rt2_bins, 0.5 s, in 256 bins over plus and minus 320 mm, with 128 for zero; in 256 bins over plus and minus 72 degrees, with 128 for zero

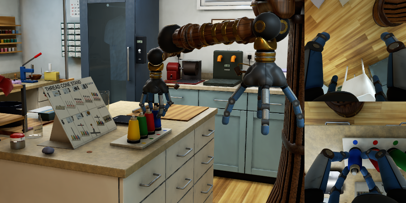R 608 20 957, 1 -1 -100, 84 54 0, 54, tips 0 -38 178, 37 0 178, -1 36 178, -38 0 179. L 150 747 1098, 0 0 -100, 0 -100 0, 195, tips 0 110 179, 110 0 179, 0 -110 179, -110 0 179. Base. Camera 248 2052 1376, 18 -97 -17, -98 -18 0

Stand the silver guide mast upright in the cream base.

0 128 128 136 128 128 128 180 128 128 128 128 128 128 128 129 128 128 128 128 128 128 128 128 128 128 0 128 128 128 128 128 128 128 128 128 128 128 128 128 128 128
